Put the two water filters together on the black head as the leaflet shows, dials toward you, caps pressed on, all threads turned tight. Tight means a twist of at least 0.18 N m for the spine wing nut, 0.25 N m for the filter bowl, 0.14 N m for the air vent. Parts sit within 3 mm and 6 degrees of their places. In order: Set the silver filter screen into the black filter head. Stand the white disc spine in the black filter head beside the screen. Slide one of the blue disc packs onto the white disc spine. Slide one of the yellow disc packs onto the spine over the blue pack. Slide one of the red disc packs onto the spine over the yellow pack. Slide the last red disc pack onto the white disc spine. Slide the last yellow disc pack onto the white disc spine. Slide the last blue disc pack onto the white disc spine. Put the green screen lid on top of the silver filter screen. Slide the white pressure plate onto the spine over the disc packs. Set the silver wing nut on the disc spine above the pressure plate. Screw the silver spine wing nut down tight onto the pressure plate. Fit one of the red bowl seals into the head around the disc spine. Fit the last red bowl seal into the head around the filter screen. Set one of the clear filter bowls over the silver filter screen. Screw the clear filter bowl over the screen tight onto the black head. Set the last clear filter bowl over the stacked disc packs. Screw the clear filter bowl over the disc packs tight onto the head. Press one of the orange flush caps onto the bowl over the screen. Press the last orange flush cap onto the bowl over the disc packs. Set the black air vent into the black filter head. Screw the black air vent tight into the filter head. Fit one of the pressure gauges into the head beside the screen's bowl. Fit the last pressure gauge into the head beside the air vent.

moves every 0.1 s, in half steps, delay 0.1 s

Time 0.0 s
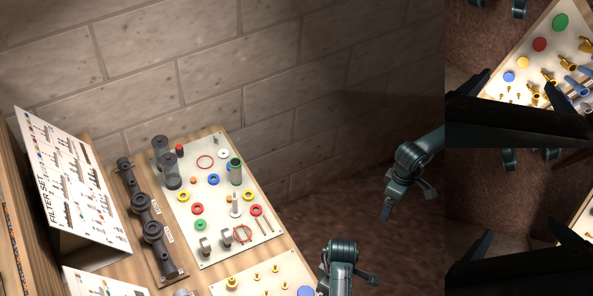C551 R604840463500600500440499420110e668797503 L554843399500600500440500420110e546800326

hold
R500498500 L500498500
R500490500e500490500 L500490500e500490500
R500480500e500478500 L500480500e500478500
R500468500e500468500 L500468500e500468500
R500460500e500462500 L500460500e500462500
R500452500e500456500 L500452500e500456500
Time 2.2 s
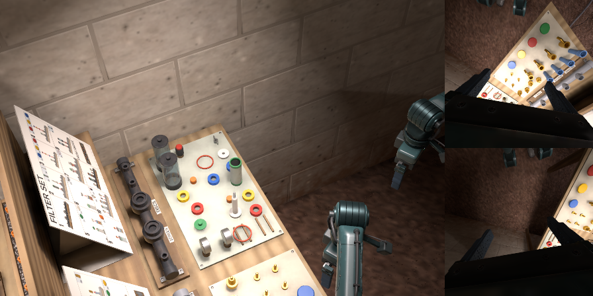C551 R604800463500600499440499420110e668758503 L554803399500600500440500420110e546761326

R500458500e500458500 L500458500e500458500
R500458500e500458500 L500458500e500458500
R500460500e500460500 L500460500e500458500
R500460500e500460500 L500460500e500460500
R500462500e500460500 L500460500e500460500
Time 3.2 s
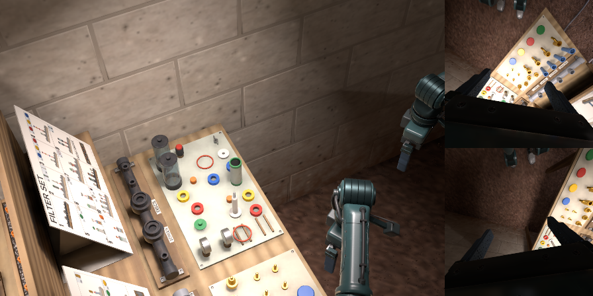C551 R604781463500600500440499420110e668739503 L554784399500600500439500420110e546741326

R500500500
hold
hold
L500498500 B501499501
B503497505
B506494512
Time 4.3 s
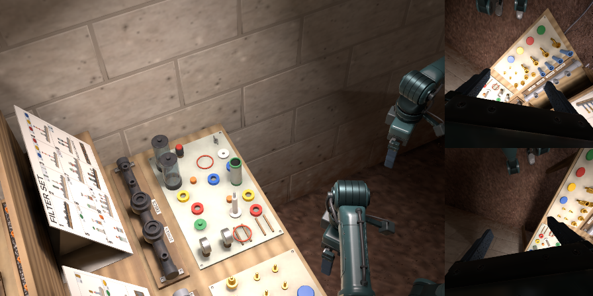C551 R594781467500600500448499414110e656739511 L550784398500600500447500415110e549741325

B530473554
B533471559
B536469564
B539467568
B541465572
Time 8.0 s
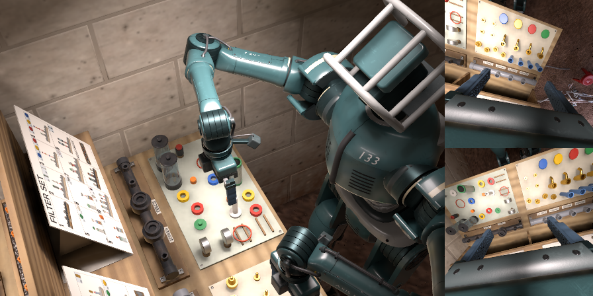C551 R487784445504600497535495406110e476743521 L523784373501600500547500412110e587741335

R504518499495538489500e495538511
R506520501497542488500e495546511
R504522502497546488500e496552512
R503524505497552485500e499554513
R502524506499558484500e500554519
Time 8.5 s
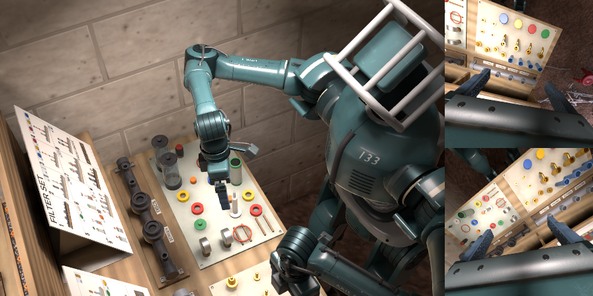C551 R488789445512599490499490400110e474755523 L523784373500600500547500412110e587740335

R501526509499562484500e505560518
R499528513500566481500e509562528
R497528517501570480500e513558530
R495530518505572478500e515558531
R494532521506576477500e520562530
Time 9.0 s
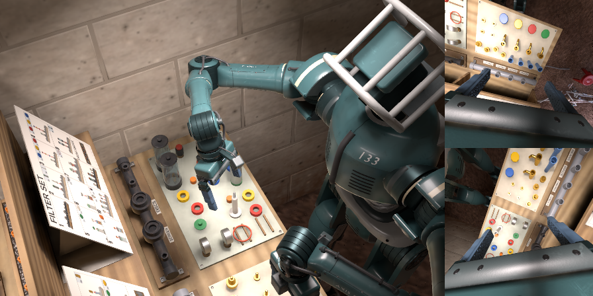C551 R488795448520596481444495417110e476770529 L523784373500600500547500412110e587741335

R492534524508580476500e524558532
R491534530511582476500e527552537
R490534533512586475500e530550538
R491534537515586476500e534548540
R489536541515588476500e538546540
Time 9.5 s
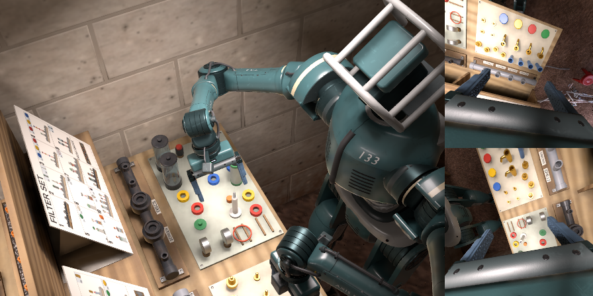C551 R486804455524593472405517476110e482784538 L523784373501600500547500412110e587741335

R489536545518590476500e540538543
R490536550518590476500e541532540
R489536553519588478500e542526542
R490536554521588477500e542522542
R491532556522588478500e541514540
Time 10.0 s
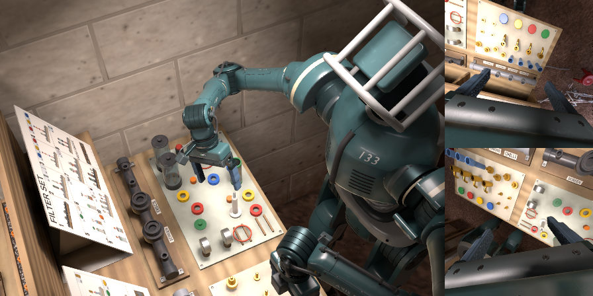C551 R483813467521593469423535553110e493794550 L523784373501600500547500412110e587741335

R491530559521588481500e542510542
R494528559521584484500e541504540
R495526558522582486500e539500537
R495522558523580487500e535494535
R497518557521576488500e533494531
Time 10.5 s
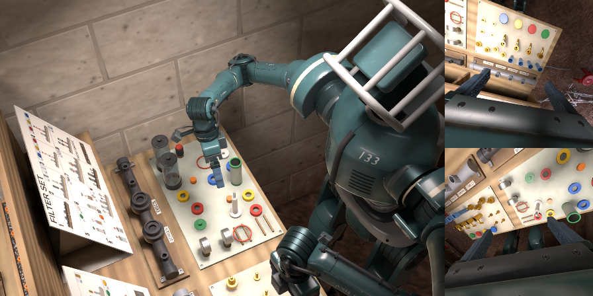C551 R481821482514595473490528595110e504796560 L523784373500600500547500412110e587741335

R499516556521572491500e532492530
R499514553518568495500e530490528
R499512549518564498500
R499510546518560498500
R499506542516556499500
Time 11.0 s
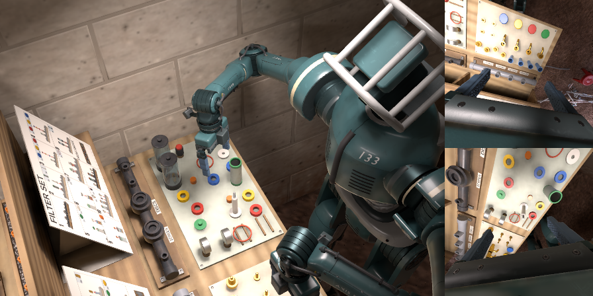C551 R480826497507598483552511585110e512794568 L523784373501600500547500412110e587741335

R499504539514552500500e518482519
R500502536513546501500e515480519
R501502531510540501500e513482516
R500502526508534502500e510484512
R500500522508530502500e507484510
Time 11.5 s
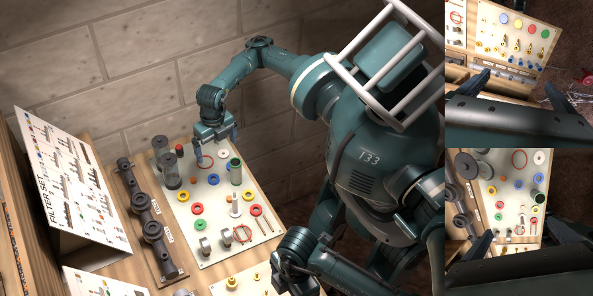C551 R480827507503600493584501554110e516790573 L523784373501600500547500412110e587741335

R500500519507526503500e507490507
R500500514507520503500e506494506
R501500512504514502500e504494502
R500500507503510501500
hold
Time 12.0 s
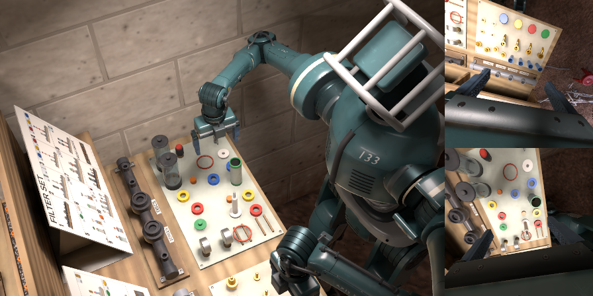C551 R480827511500600499594500535110e518787575 L523784373500600500547500412110e587740335

hold
R513492506500500500460e512498507
R529488515500500500460e528498513
R550504525500498500460e555504521
R561528531500498500460e579512525
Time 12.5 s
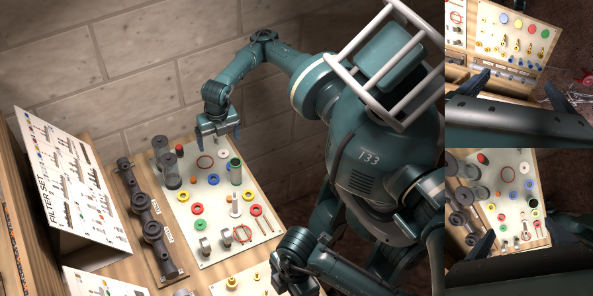C551 R483826513500600499595500533096e521787576 L523784373501600500547500412110e587740335

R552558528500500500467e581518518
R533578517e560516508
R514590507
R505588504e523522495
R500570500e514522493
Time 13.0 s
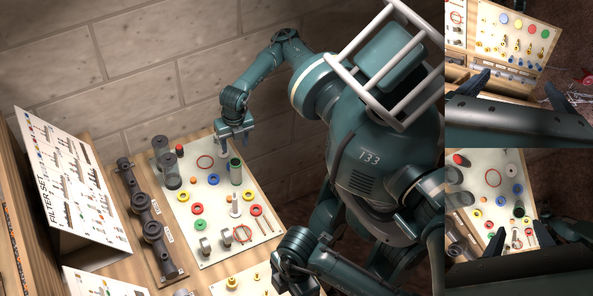C551 R494841519500600500594500533054e537790580 L523784373500600500547500412110e587741335

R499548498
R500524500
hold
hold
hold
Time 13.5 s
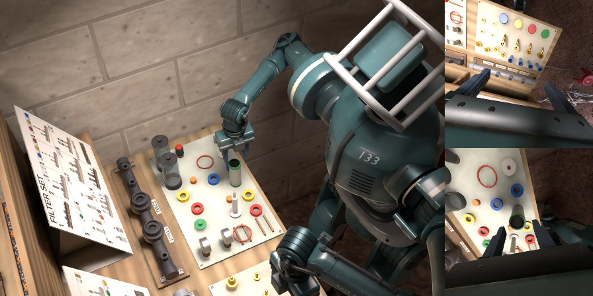C551 R494852519500600500594500533054e539794579 L523784373501600500547500412110e587740335

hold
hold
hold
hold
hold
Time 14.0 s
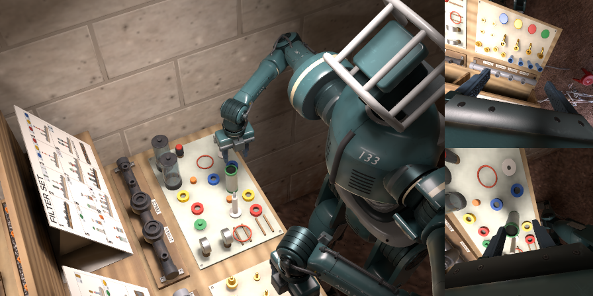C551 R494852519500600500594500533054e539793579 L523784373501600500547500412110e587740335

hold
R497496495506492501500
R493492490509484503500
R490488485514478507500
R489488483518474510500
R486486483519472511500
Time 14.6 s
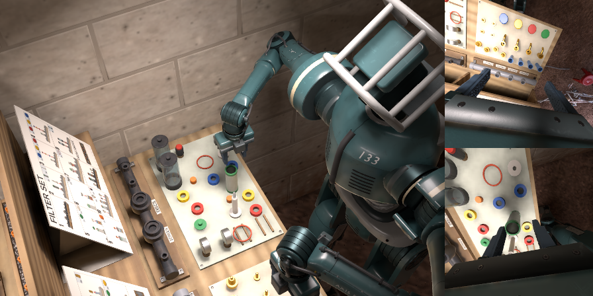C551 R493851517497600506591500542054e533791578 L523784373501600500547500412110e587740335

R486490483518472510500
R488506486515476509500
R491524487513482508500
R496532493506490506500
R499530496501496502500
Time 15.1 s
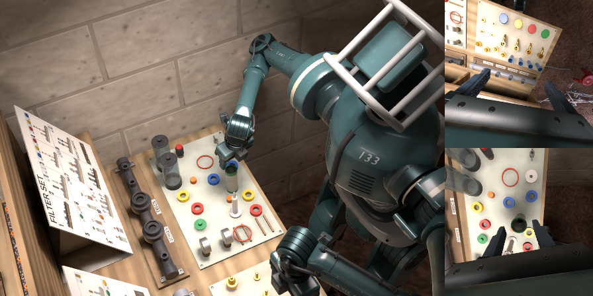C551 R490851513485597519579500561054e520791574 L523784373501600500547500412110e587740335

R500528500
R500528500
R500534500
R502536499
R500524500
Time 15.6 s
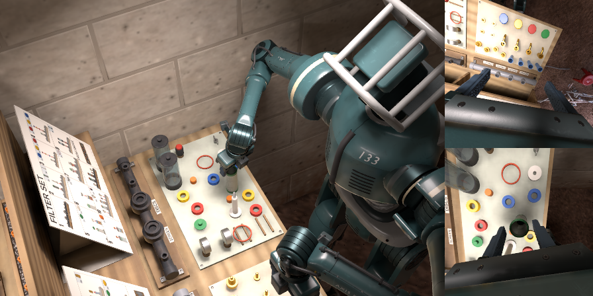C551 R490859512484597520578500563054e522796572 L523784373500600500547500412110e587740335

hold
R500500500
R500500500500500500482
hold
R500500500
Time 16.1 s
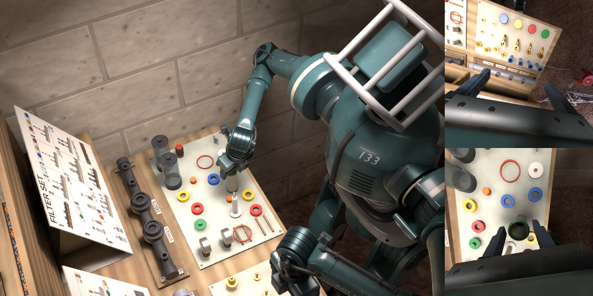C551 R490862512484597519578500563051e523797572 L523784373501600500547500412110e587740335

hold
hold
hold
R498470497500498500500
R489442491500494500500
R462440472500482500500
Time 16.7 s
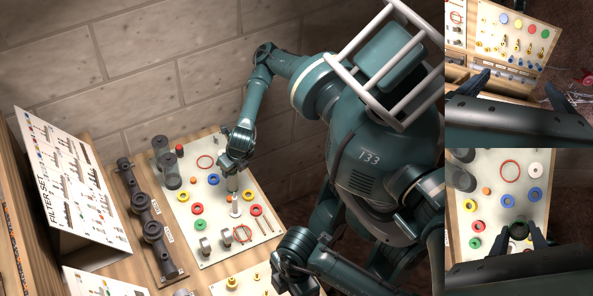C551 R490860512484597519578500563039e523797572 L523784373501600500547500412110e587740335

R438454453500470500500
R423462441500464500500
R419466439500460500500e440518449
R421468439500460500500e436504451
R420466440499460503500e442504445
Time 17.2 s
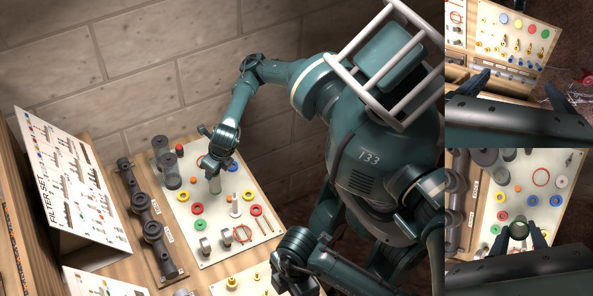C551 R474848500480597514559500581039e511800563 L523784373501600500547500412110e587740335

R420466438498460501500e450510442
R420468438500462500500
R420468438500462500500
R420466438498460501500
R423466438498460501500
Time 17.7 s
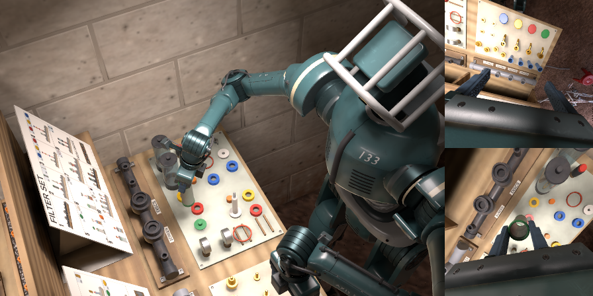C551 R454839484477597507527500596039e497802548 L523784373500600500547500412110e587740335

R423468438498460501500
R420468438498460501500
R425472441498462501500
R445496457501472502500
R469520475501484502500
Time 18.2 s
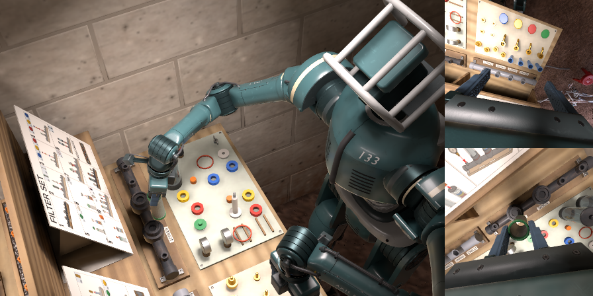C551 R434831468476597497491501600039e486798531 L523784373501600500547500412110e587740335

R487524492
R496510498498498501500
hold
hold
R501514502
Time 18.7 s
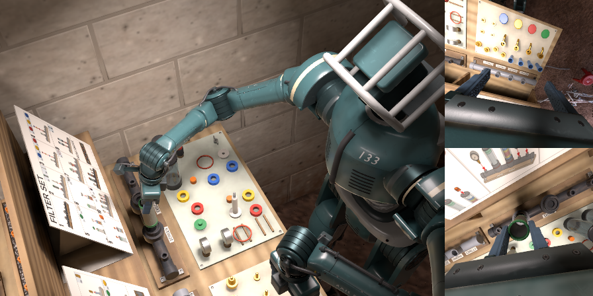C551 R429834464475597495483501599039e485798528 L523784373501600500547500412110e587740335

R498528501
R498534501
R500528500
R500524500
R500518500
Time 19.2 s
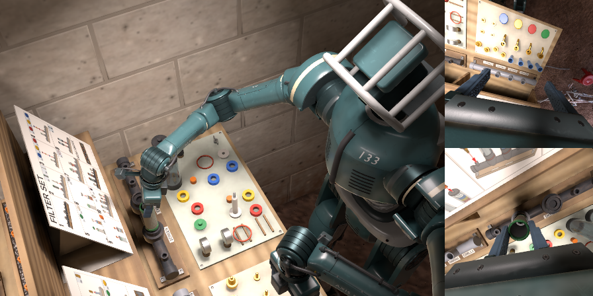C551 R429840464475597495484501599039e486800528 L523784373501600500547500412110e587740335

R500512500
hold
hold
R500502500500500500515
hold
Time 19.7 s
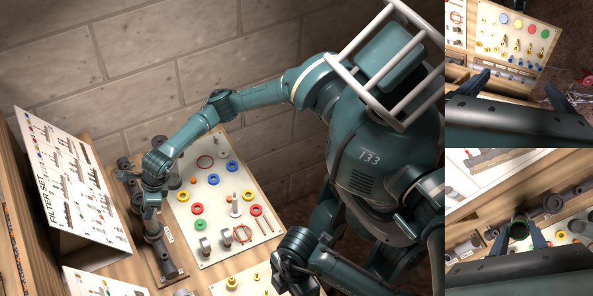C551 R429842464475597495484501599039e486801528 L523784373500600500547500412110e587740335

hold
R500500500
hold
hold
R500474500
R504452502499498498500
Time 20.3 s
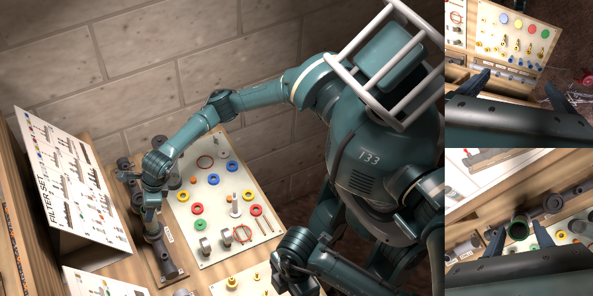C551 R429842464475597495484501599054e486801528 L523784373501600500547500412110e587740335

R529452512501492497500
R560474522503484493480
R584500529503476491500
R594520534504474488500
R600530535504472488500
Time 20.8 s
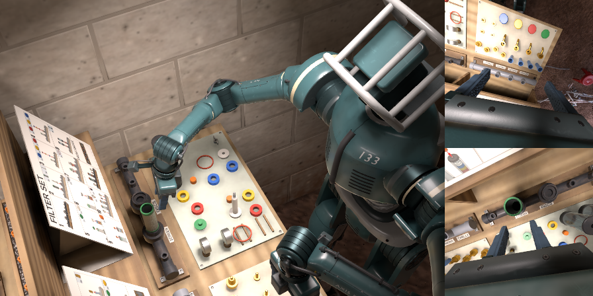C551 R442835469480598493471501596040e488798536 L523784373501600500547500412110e587740335

R600530535504472488500e536504558
R599530533506472487500
R600532535506472487500
R598530536507472488500
R596530537507474488500
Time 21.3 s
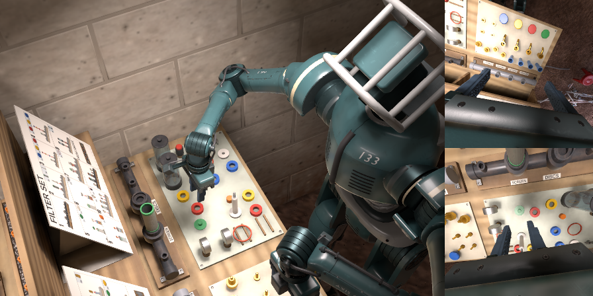C551 R468843478492599493449501586034e497798551 L523784373501600500547500412110e587741335

R596528537508474490500
R593528535506474491500
R574522528504480492500
R553516518504486492500
R527508508
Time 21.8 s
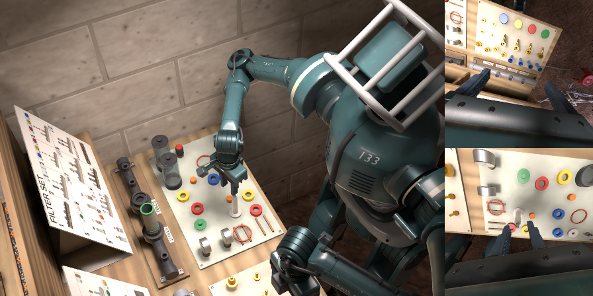C551 R490849487500600498432501573034e504793562 L523784373500600500547500412110e587741335

hold
R498500501500500500500
hold
R498502501
R500518500
R500536500
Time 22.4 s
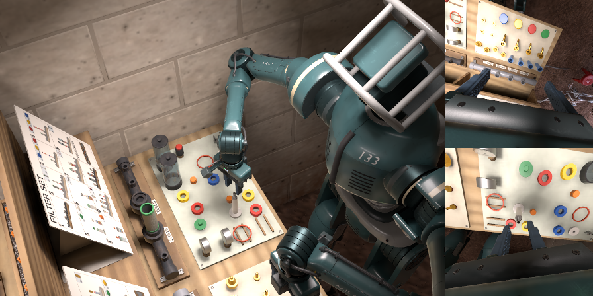C551 R492850487501600499431501572034e504793563 L523784373501600500547500412110e587741335

R500544500
R500544500
R500544500
R500544500
R500540500
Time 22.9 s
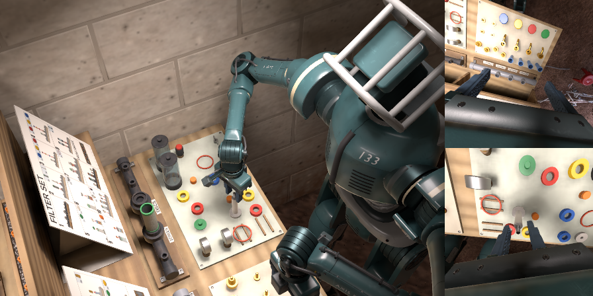C551 R492862488501600499431501572034e506797562 L523784373501600500547500412110e587741335

R500534500
R500520500
hold
hold
R500500500500500500466
hold
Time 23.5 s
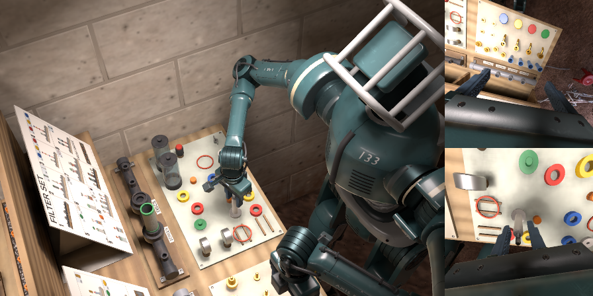C551 R492867487501600499431501572034e507800561 L523784373501600500547500412110e587741335

hold
hold
hold
hold
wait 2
R494476502
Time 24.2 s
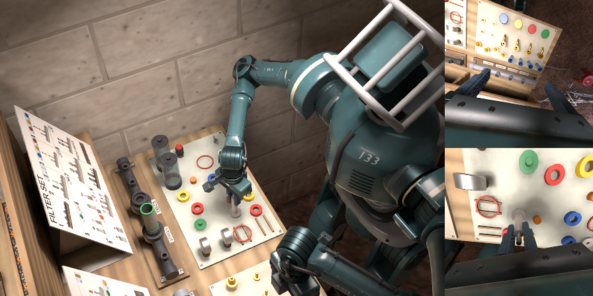C551 R492868487501600499431501572016e507800561 L523784373501600500547500412110e587741335

R484454501
R451448501
R420458502
R402462505
R400464504
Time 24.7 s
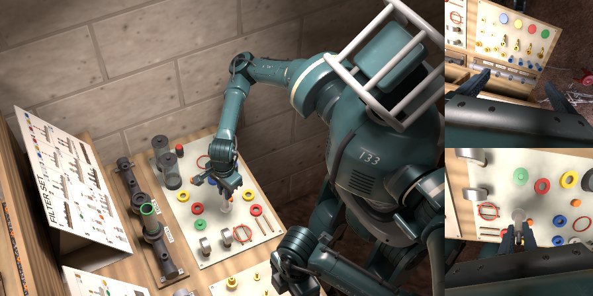C551 R483858488501600499431502572016e504796561 L523784373500600500547500412110e587741335

R400464504
R402464505
R402462505
R402464505
R400462504
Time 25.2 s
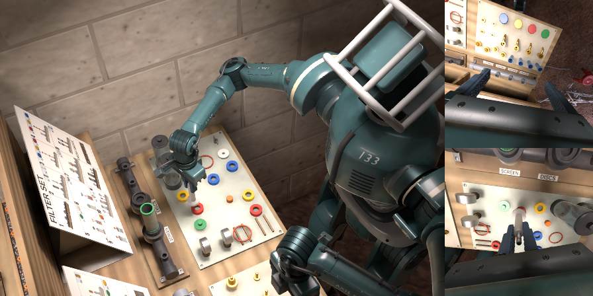C551 R457849489502600499430502572016e497795554 L523784373500600500547500412110e587741335

R402464505
R402464505
R402464505
R402464505
R408470503
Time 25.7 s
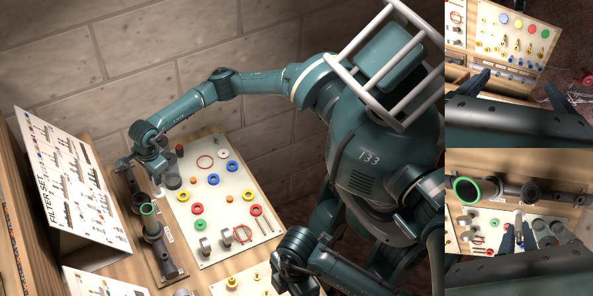C551 R431840490502600498430502572016e487792541 L523784373500600500547500412110e587741335

R439496502
R471524503
R492526503
hold
hold
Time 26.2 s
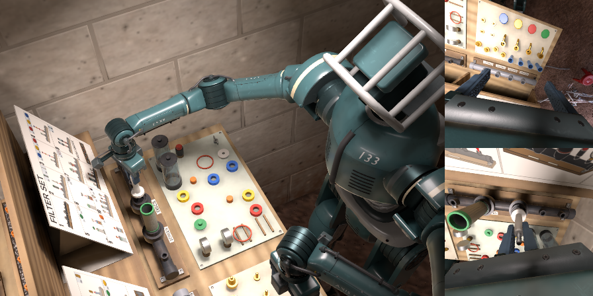C551 R418839490501600499430502571016e481790531 L523784373501600500547500412110e587741335

hold
R500518500
R501534502501500502500
R501538502
R500528500
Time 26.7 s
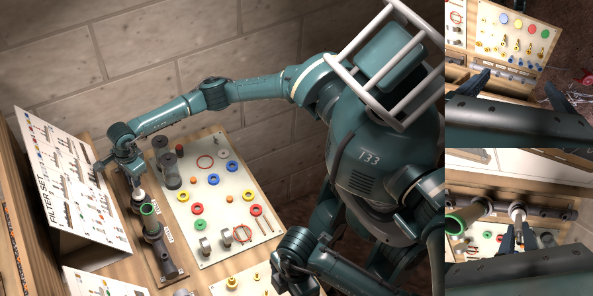C551 R418844491500600499430501571016e482791531 L523784373501600500547500412110e587741335

R500524500
R500526500
R498530501
R500540500
hold
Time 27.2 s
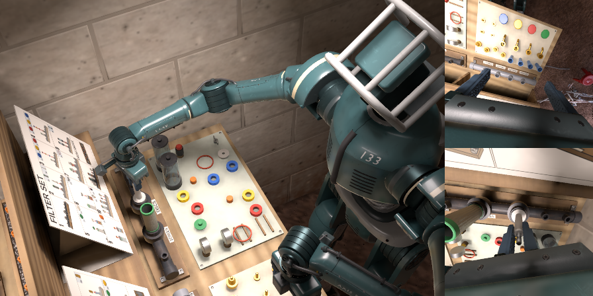C551 R418848490500600499430501572016e482792530 L524784372500600500547500412110e587740335

R499540503
hold
hold
R499522503
R499508503
R499500503
